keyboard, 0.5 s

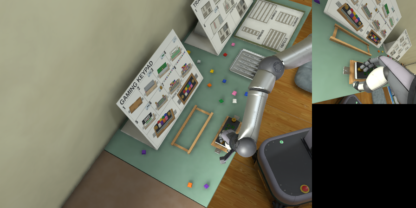R 154 1261 565, -1 100 1, -34 -1 94, 39, tips 12 13 104, 20 64 105, 5 65 105, -8 34 55. Base. Camera 1312, -9 85 52, 99 10 0

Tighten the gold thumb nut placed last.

> d11 r9 w11 q38 z2 index -1 -3 0 middle 0 -1 -1
